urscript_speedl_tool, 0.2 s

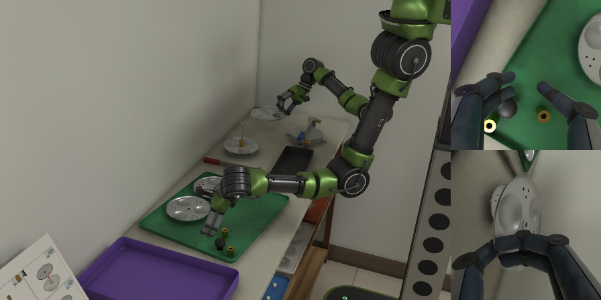R 228 794 1980, -82 42 -40, -38 -91 -18, 0, tips 0 -28 147, 12 -23 114, -12 -22 115. L -38 901 1268, -38 92 2, 5 0 100, 29, tips 0 24 146, 12 -23 147, -12 -22 147. Base. Camera 964, 1 45 89, 100 -2 0

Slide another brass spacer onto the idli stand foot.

speedl(in_tool([0.014, 0.007, 0.038, 0.00, 0.00, 0.00]), a=5) # right
rq_move(255) # right
set_thumb([0.000, 0.000, 0.000]) # right
set_index([0.000, 0.000, 0.000]) # right
set_middle([0.000, 0.000, 0.000]) # right
speedl(in_tool([-0.096, 0.175, -0.040, 0.15, -0.05, -0.36]), a=5) # left
rq_move(196) # left
set_thumb([0.000, 0.000, 0.000]) # left
set_index([0.000, 0.000, 0.000]) # left
set_middle([0.000, 0.000, 0.000]) # left
set_base([0.000, 0.000, 0.00])
